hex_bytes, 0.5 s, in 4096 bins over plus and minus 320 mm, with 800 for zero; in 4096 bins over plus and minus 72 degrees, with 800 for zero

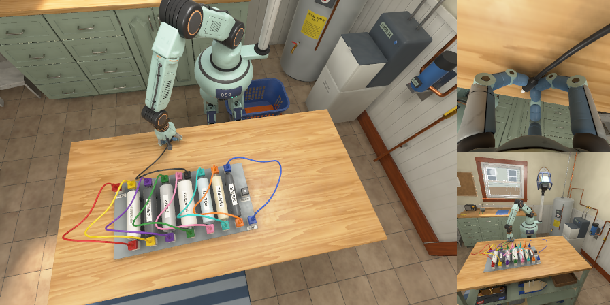R -244 937 526, 3 99 14, -99 1 16, 9, tips 0 -17 132, 7 7 129, -6 8 129. Base. Camera 937, 4 90 44, 100 -4 0

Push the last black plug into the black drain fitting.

7F080078E800800800FFF8008017F780E7FE8077F37F7802800800800
